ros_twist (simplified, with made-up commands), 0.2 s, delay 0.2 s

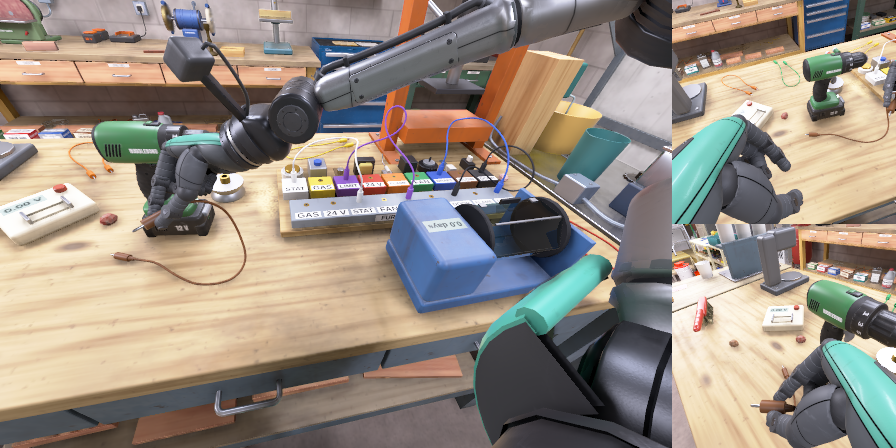R 462 -2 181, -15 66 -73, 97 24 3, 3, tips 15 31 125, 16 55 126, 7 45 62, -10 43 56, -22 42 51. L 428 298 282, -15 -45 -88, -95 31 0, 11, tips 15 -28 124, 15 -65 125, 6 -43 74, -10 -40 66, -21 -39 60. Base. Head -32 36. Camera 128 -45 407, 62 -43 -66, -52 -85 6

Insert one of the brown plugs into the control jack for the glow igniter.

right_twist: {linear: {x: -0.061, y: -0.217, z: 0.056}, angular: {x: -0.26, y: 0.14, z: -0.28}}
right_gripper: {position: 0.000}
right_thumb: {thumb_x: 0.000, thumb_y: 0.000, thumb_z: 0.000}
right_index: {index_x: 0.000, index_y: 0.000, index_z: 0.000}
right_middle: {middle_x: 0.000, middle_y: 0.000, middle_z: 0.000}
right_ring: {ring_x: 0.000, ring_y: 0.000, ring_z: 0.000}
right_little: {little_x: 0.000, little_y: 0.000, little_z: 0.000}
left_twist: {linear: {x: 0.000, y: 0.000, z: 0.000}, angular: {x: 0.00, y: 0.00, z: 0.00}}
left_gripper: {position: 0.011}
left_thumb: {thumb_x: 0.000, thumb_y: 0.000, thumb_z: 0.000}
left_index: {index_x: 0.000, index_y: 0.000, index_z: 0.000}
left_middle: {middle_x: 0.000, middle_y: 0.000, middle_z: 0.000}
left_ring: {ring_x: 0.000, ring_y: 0.000, ring_z: 0.000}
left_little: {little_x: 0.000, little_y: 0.000, little_z: 0.000}
cmd_vel: {linear: {x: 0.000, y: 0.000}, angular: {z: 0.00}}
head: {pan: 0.00, tilt: 0.00}
